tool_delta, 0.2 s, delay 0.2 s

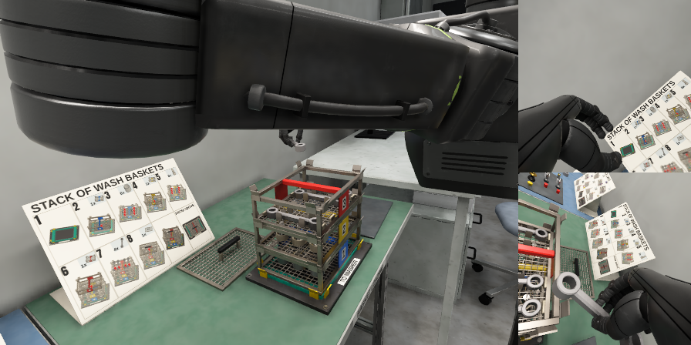R 91 200 876, 9 100 3, -98 9 -20, 8, tips 12 31 104, 20 51 105, 5 51 105, -8 35 47, -18 35 43. L -236 67 549, -30 93 22, 75 37 -55, 26, tips 13 -20 104, 20 -58 106, 5 -58 105, -8 -34 56, -18 -33 50. Base. Camera 502, -2 31 95, 100 8 0

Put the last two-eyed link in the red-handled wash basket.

R603526486502498459492t501513496i499494498m500493497r500500500l500500500 L500500500500500500499t500500501i500500500m500500500r500500500l501501500 B500500500
